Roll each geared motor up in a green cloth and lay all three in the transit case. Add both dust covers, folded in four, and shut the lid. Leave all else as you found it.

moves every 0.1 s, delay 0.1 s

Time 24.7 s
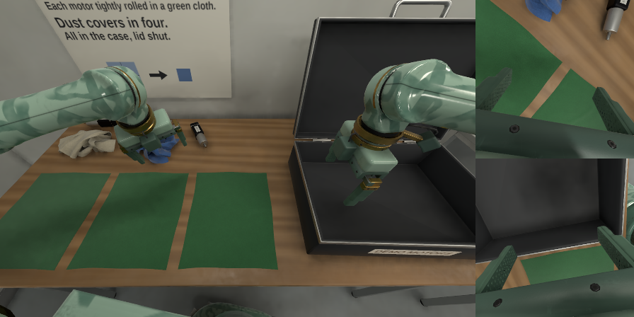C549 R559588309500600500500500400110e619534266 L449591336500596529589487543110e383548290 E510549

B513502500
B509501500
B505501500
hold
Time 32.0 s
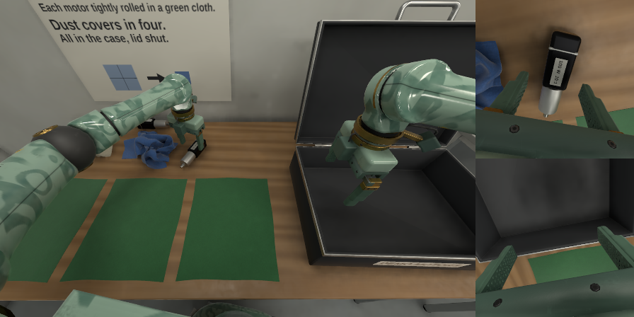C549 R559588309500600500500500400110e619534268 L458617370500600500591500458069e417562310 E510549

L501514499500499500489
L502518499
L502518499500499500495
L501518499
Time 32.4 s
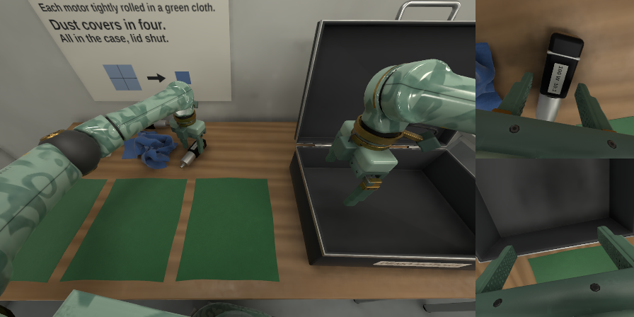C549 R559588309500600500500500400110e619534268 L459623370500600500591500459053e419565309 E510549

L500516500
L501510499
hold
hold
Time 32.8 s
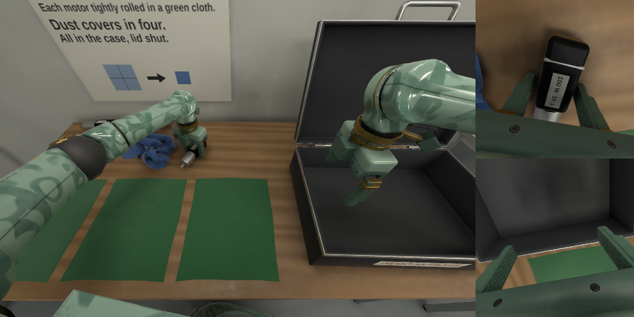C549 R559588309500600500500500400110e619534268 L459629370500600500592500460053e421567309 E510549

hold
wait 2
L500499500500500500496
hold
L500499500500500500497
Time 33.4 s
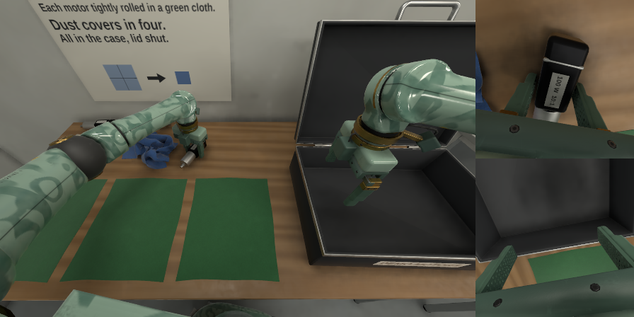C549 R559588309500600500500500400110e619534268 L459629370500600500592500460049e421568309 E510549

hold
L500500499501500500496
hold
L499500499500500500497
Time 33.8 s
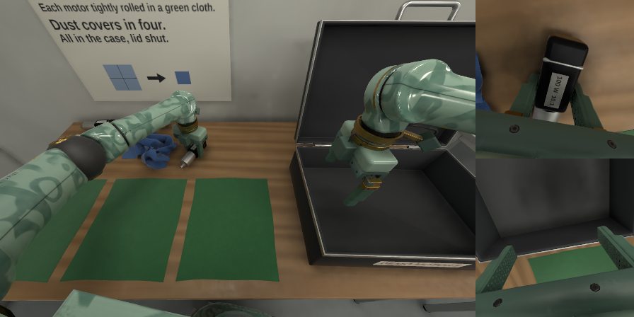C549 R559588309500600500500500400110e619534268 L459629370500600500592500460042e420568309 E510549

hold
hold
L500499500500500500496
hold
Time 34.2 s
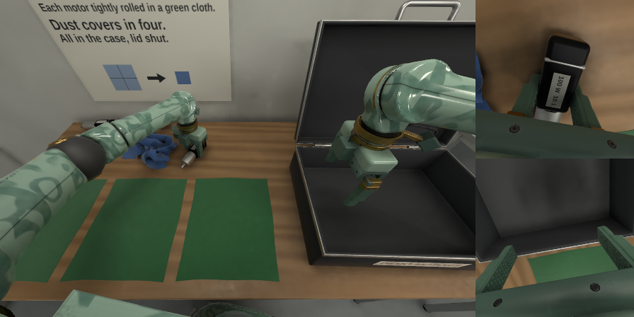C549 R559588309500600500500500400110e619534268 L459629370500600500592500460038e420568308 E510549

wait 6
L500499500500500500505
hold
L500499500500500500504
hold
L500497499
L501495498
L501492498
L501489499
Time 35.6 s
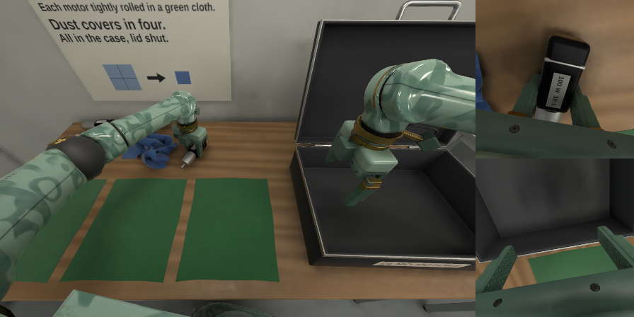C549 R559588309500600500500500400110e619534267 L459628369500600500592500460038e420567308 E510549

L501485497
L502478494
L502474491
L502474491
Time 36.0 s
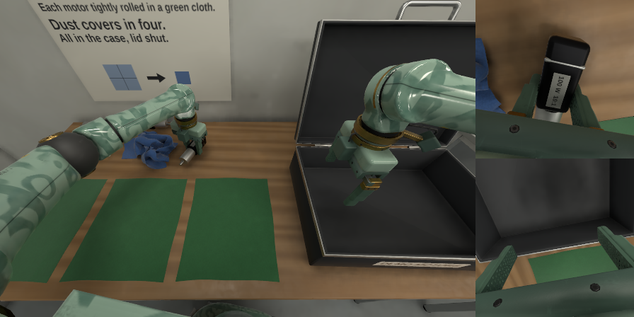C549 R559588309500600500500500400110e619534268 L460622367500600500592500460038e418565308 E510549

L502479493
L501489496
hold
hold
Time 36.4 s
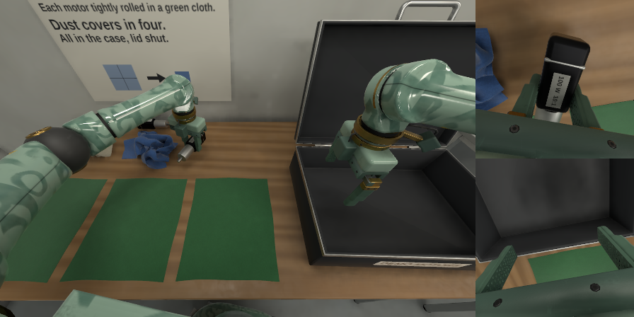C549 R559588309500600500500500400110e619534268 L460616365500600500592500460038e415562309 E510549

hold
hold
hold
L501496499
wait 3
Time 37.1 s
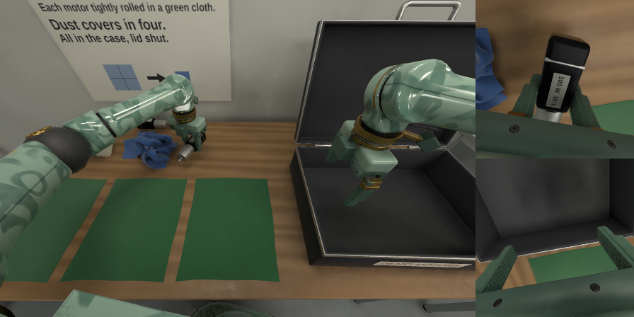C549 R559588309500600500500500400110e619534268 L461615365500600500592500460038e415562309 E510549

R511499493500500500467 L509495491500506500500
R523499487500500500460 L518493481500514500500
R529499483500500500460 L523492476500517500500
R527499484500500500474 L522493477500517500500
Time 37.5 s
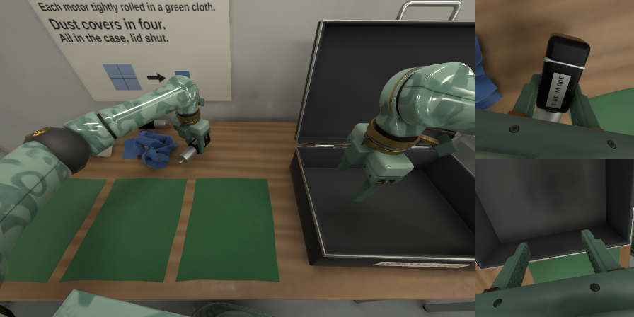C549 R565588306500600500500500400057e622534263 L465614360500600500586500448038e415562308 E510549

R516499491 L522493478500517500500
L521493478499517499500
R500500499 L522493478499517499500
L522493478500517500500
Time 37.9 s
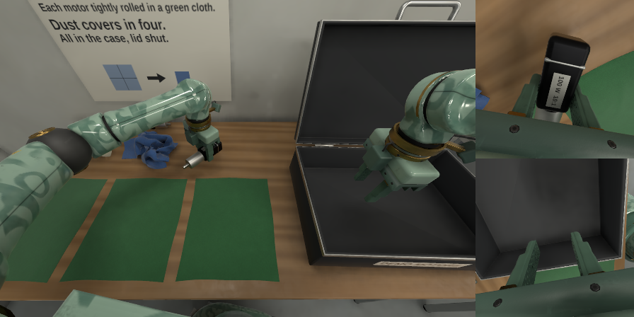C549 R571588303500600500500500400044e627535256 L475612351500600500570500429038e415563309 E510549

L523492478500517500500
L522492478500517500500
L522493477500517500500
L522493477500517500500
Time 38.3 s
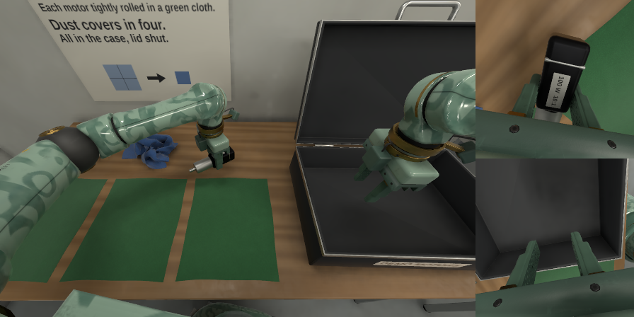C549 R571588303500600500500500400044e627535256 L484610342500600501550501413038e419563310 E510549

L522493478499517499500
L520493480499515499500
L512495487500509500500
hold
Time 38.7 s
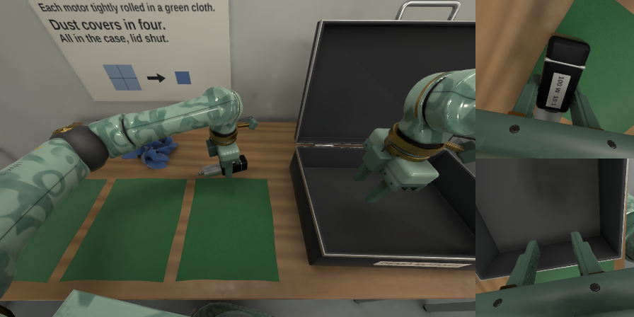C549 R571588303500600500500500400044e627535256 L493608333500600500528500404038e424563311 E510549

L500498499
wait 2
L500497499
R500499499
R500498498
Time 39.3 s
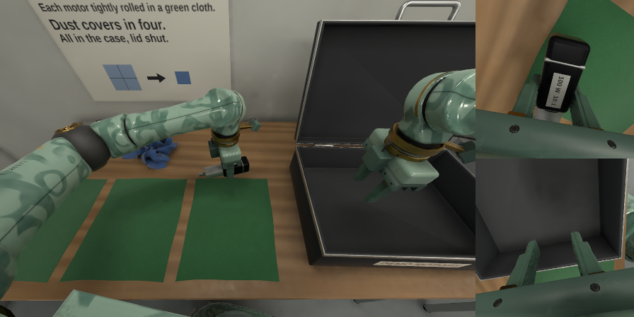C549 R571588303500600500500500400044e627535256 L493608333500600500527500404038e424563311 E510549

hold
R500499499
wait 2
B496500505
B484500518
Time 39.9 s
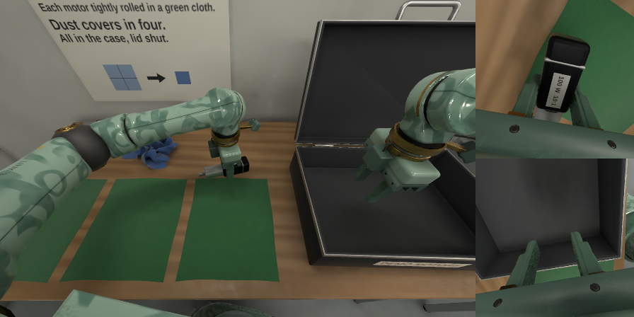C549 R571588302500600500500500400044e627534256 L493608333500600500528500404038e424563311 E510549

B468500534
B457499546
B455498550
B461498543
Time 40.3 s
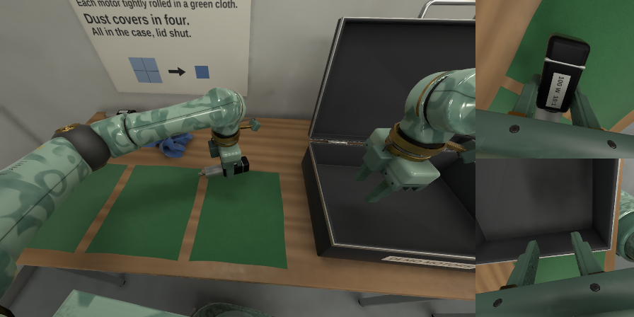C549 R571588302500600500500500400044e627534256 L493608333500600500528500404038e425563311 E510549

B474499528
hold
hold
hold
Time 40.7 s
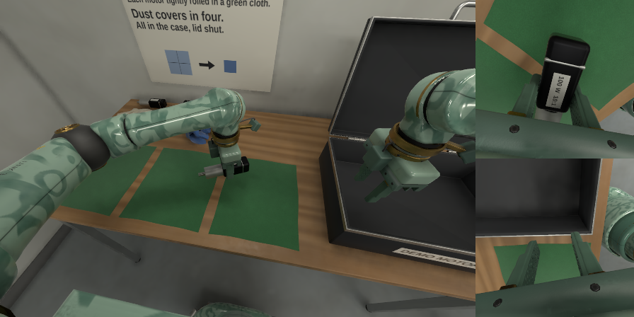C549 R571588303500600500500500400044e627534257 L493608333500600501528500404038e425563312 E510549

hold
hold
hold
hold
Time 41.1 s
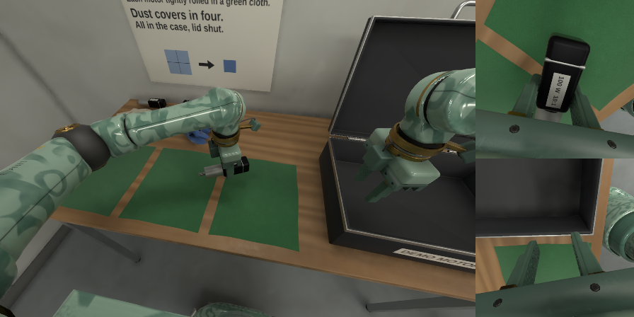C549 R571588302500600500500500400044e627534256 L493608333500600500527500404038e425563312 E510549

E495500
E480500
E463500
E458500
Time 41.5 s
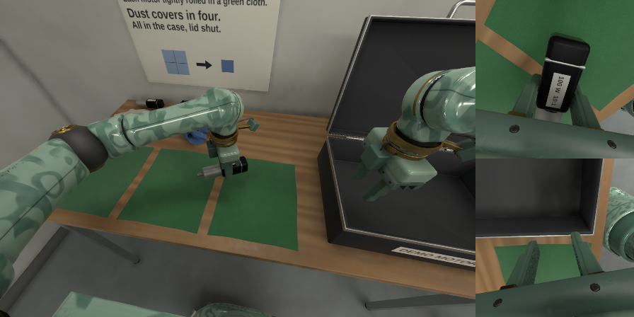C549 R569588304500600500502500400044e626534259 L491608332500600500530500405038e423563310 E509549

E469500
hold
hold
hold
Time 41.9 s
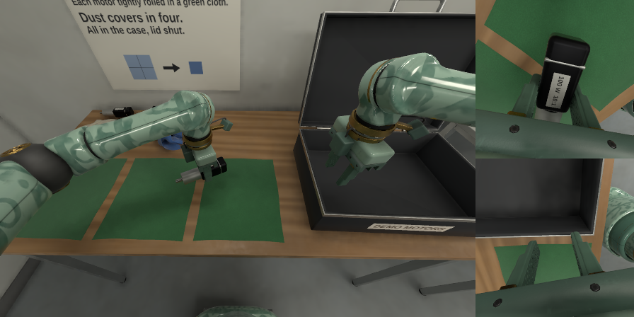C549 R558588313500600500516500401044e621534277 L476608330500600500543500410038e412563298 E500549

hold
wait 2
L513503496500506500500
L526509493500513500500
L532513491500516500500
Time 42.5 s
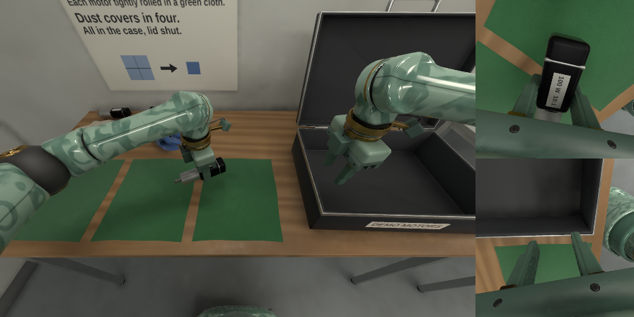C549 R557588314500600500517500401044e621534278 L477609330500600500541500409038e413563297 E500549

L532512491500515499500
L531511492501515499500
L531511492501515500500
L531512491500515500500
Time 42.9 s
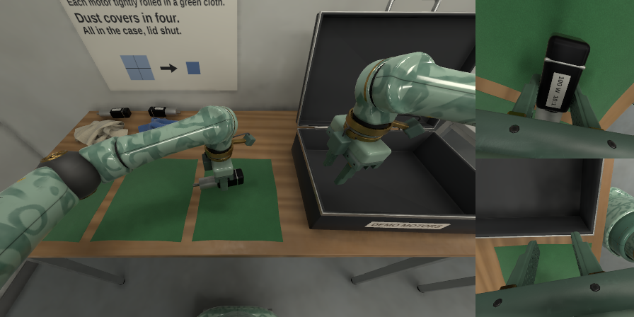C549 R557588314500600500517500401044e621534278 L491615326500600500519500402038e424569299 E500549

L530512491500514499500e527516496
L520512494501509499500e519515495
L510512496
L505512498500501500500
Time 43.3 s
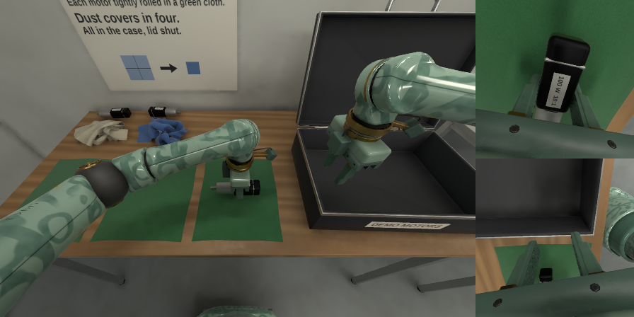C549 R557588314500600500517500401044e620534278 L502621323500600500501500400038e435574297 E500549

L503510498
L502505498
hold
hold
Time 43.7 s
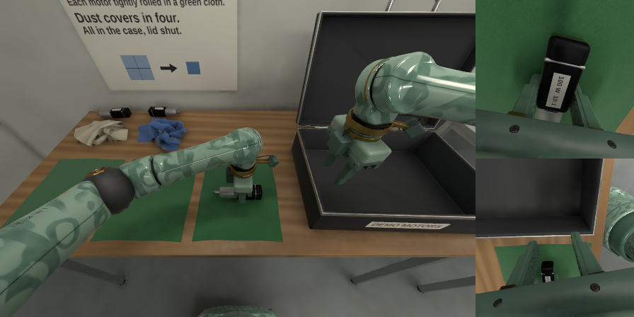C549 R557588313500600500517500401044e620534278 L504626323500600500500500400038e437577296 E500549

hold
L500498500
hold
L500499500
L500500500
L500501500
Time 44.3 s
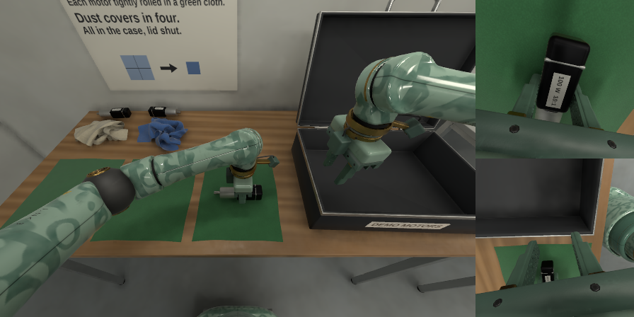C549 R557588314500600500517500401044e621534278 L504627323500600500500500400038e437577296 E500549

L500501499
L500501499
L500500500
L500500500
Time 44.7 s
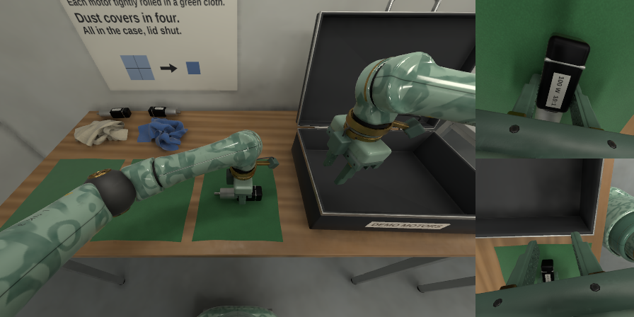C549 R557588314500600500517500401044e621534278 L504628323500600500500500400038e437578295 E500549

L500500500
L500499499
L500498499
hold
hold
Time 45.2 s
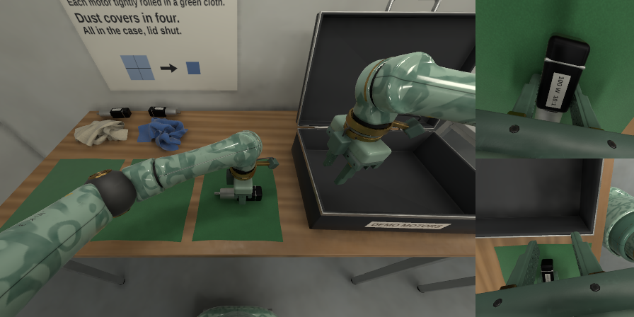C549 R557588313500600500517500401044e621534278 L504629323500600500500500400038e437578295 E500549

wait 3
L500499499500500500510
L500500499500500500506
L499500499
hold
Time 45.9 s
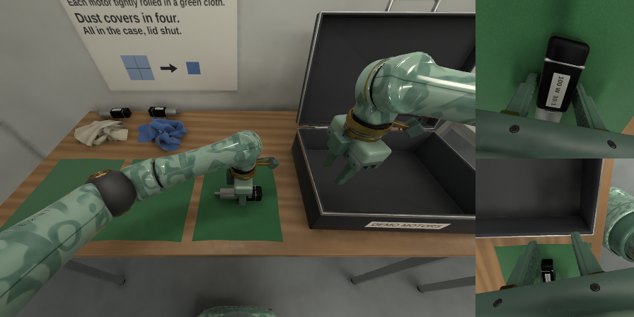C549 R557588314500600500517500401044e621534278 L504629323500600500500500400044e437578296 E500549

L500500499500500500511
hold
L500499499
L498491499
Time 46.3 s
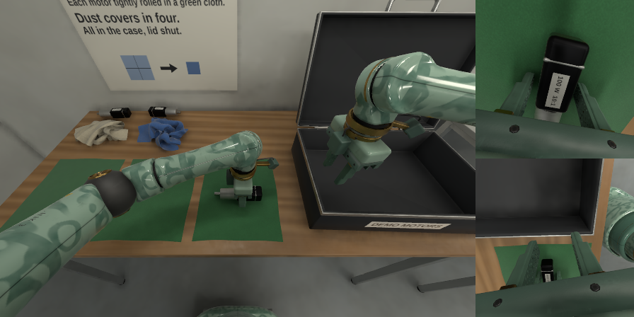C549 R557588314500600500517500401044e621534278 L504629323500600500500500400055e437579295 E500549

L496480499
L496473499
L496472498
L497480498
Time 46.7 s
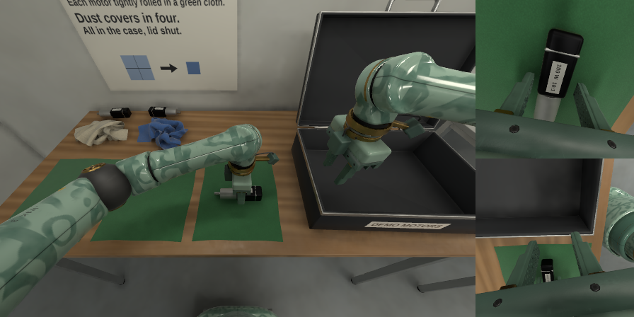C549 R557588314500600500517500401044e621534278 L503622323500600500500500400055e435574298 E500549

hold
hold
hold
L500499500
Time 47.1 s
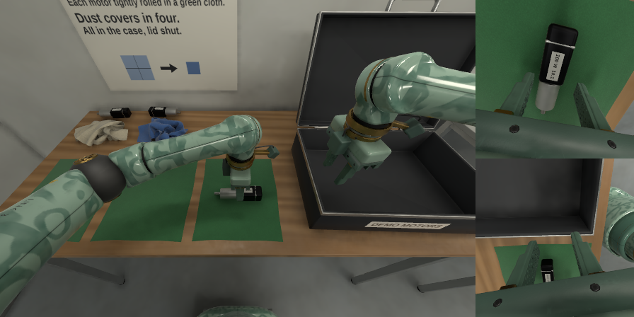C549 R557588314500600500517500401044e621534278 L502617322500600500500500400055e434571299 E500549

R494501497500501500497 L497499497500500500493
R478507490500504500500 L488499487
R463513483500506500496 L480499478
R456515479500507500500 L476499474500500499493
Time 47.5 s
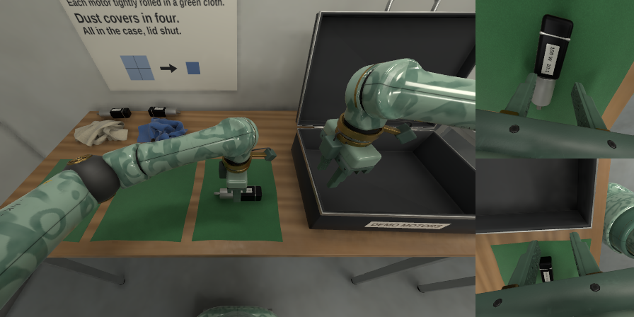C549 R551590311500600500513500401037e618534280 L498617319500600500500500400048e431571299 E500549

R456515479500508500496 L476500473
R457515479500508500500 L476500473499500500493e474503492
R461517480500506500500 L479500475e478503492
R473522484500504501500 L485503479
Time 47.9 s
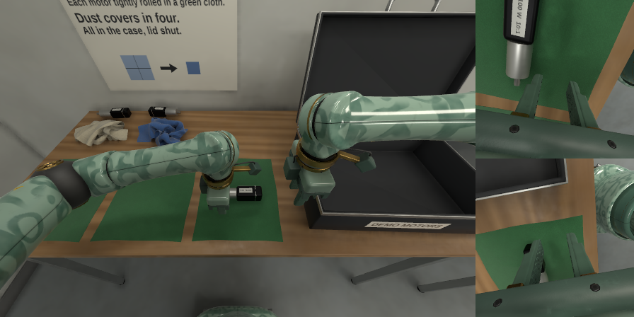C549 R533597302501600500502500400033e606535291 L489617308501600500500500400034e419572296 E500549

R484527488 L491506483
R490528489 L494507485
R490528490 L494507485500500501500
R490528490500499500500 L493506485500500501497
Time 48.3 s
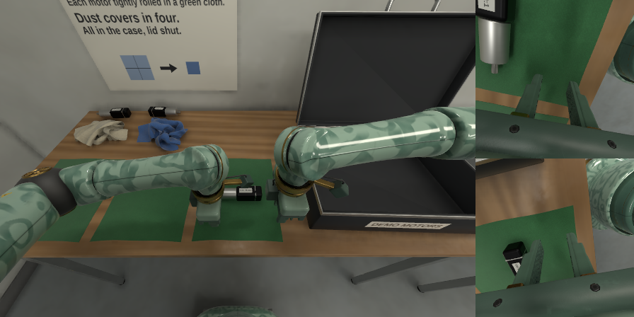C549 R526608297500600500499500400033e598542297 L484619301500600500500500400034e413573293 E500549

R490529489 L493506485
R490529489 L494507485
R491525491 L495506487
R495513495 L497503492
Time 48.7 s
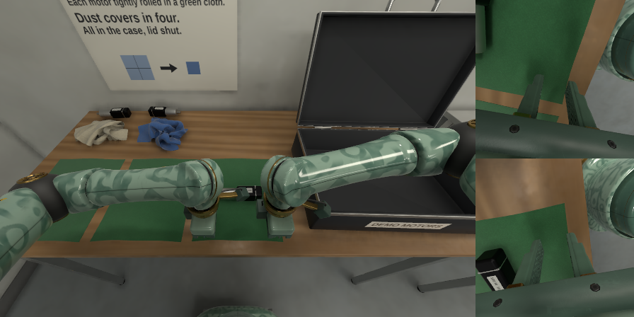C549 R521621293500600500500500400033e593551298 L482622295500600500500500400031e410575291 E500549

hold
hold
L500500500
R500502500 L500502500
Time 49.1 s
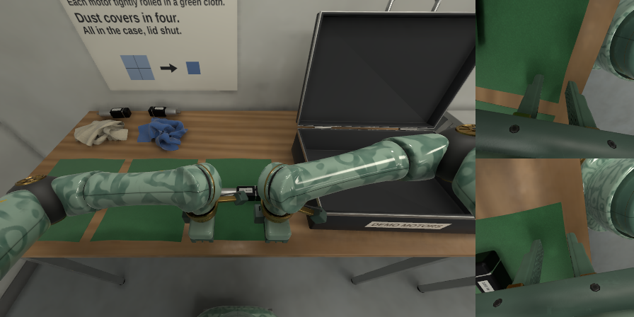C549 R520623292500600500500500400033e591554298 L481623294500600500500500400031e409576290 E500549

R500507501 L500507501
R500512502 L500512502e500512492
R500514503 L500514503
R500512503 L500512502
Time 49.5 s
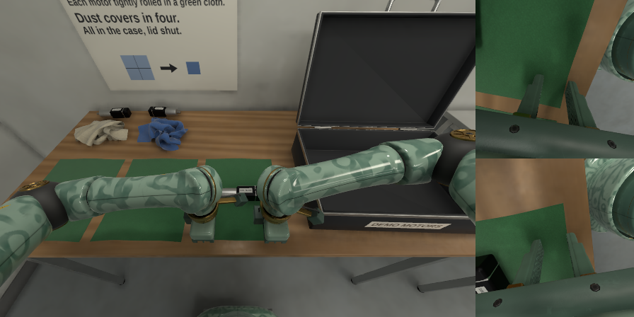C549 R520627293500600500500500400033e591556298 L481627294500600500500500400031e410578289 E500549

R500506501 L501506501
L501501500500500499500
hold
R500500499500501500500
